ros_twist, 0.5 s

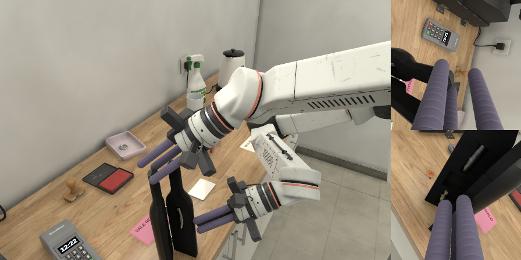R 657 -103 136, 88 -16 -45, 41 -25 88, 9. L 758 -115 311, 73 -18 -66, 66 -10 75, 29. Camera 787 349 680, -21 -83 -52, -97 25 0

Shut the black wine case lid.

right_twist: {linear: {x: 0.017, y: 0.009, z: 0.000}, angular: {x: 0.05, y: -0.01, z: -0.14}}
right_gripper: {position: 0.000}
left_twist: {linear: {x: 0.000, y: 0.000, z: 0.000}, angular: {x: 0.00, y: 0.00, z: 0.00}}
left_gripper: {position: 0.018}
